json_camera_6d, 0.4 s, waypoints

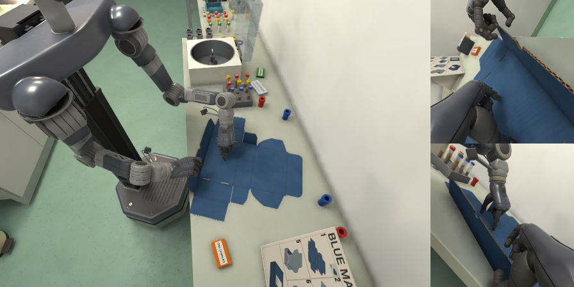R -92 113 879, 36 40 84, 85 -52 -11, 28, tips 16 17 107, 16 76 108, 6 44 74, -10 40 66, -21 39 60. L 52 32 977, 23 60 77, 22 -80 56, 52, tips 11 -1 125, 12 -93 127, 6 -44 63, -10 -41 57, -22 -41 52. Base. Camera 838, 0 -57 -82
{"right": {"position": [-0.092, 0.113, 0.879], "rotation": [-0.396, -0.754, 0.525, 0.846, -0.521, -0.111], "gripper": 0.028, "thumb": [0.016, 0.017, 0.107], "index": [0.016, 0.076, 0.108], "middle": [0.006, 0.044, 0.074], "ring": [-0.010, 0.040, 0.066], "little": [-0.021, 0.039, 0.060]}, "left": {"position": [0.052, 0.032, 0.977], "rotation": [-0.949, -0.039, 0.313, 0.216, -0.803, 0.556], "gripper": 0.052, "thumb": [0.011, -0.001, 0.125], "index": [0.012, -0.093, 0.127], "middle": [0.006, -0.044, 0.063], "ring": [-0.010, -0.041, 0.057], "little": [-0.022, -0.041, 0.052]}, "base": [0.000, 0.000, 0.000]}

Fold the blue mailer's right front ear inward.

{"right": {"position": [-0.075, 0.156, 0.850], "rotation": [-0.382, -0.760, 0.526, 0.835, -0.528, -0.157], "gripper": 0.027, "thumb": [0.016, 0.017, 0.107], "index": [0.015, 0.076, 0.108], "middle": [0.006, 0.044, 0.073], "ring": [-0.010, 0.040, 0.066], "little": [-0.021, 0.039, 0.060]}, "left": {"position": [0.051, 0.040, 0.993], "rotation": [-0.952, -0.055, 0.301, 0.221, -0.804, 0.552], "gripper": 0.049, "thumb": [0.015, -0.002, 0.126], "index": [0.015, -0.091, 0.127], "middle": [0.006, -0.045, 0.063], "ring": [-0.011, -0.042, 0.056], "little": [-0.022, -0.042, 0.051]}, "base": [0.000, 0.000, 0.000]}
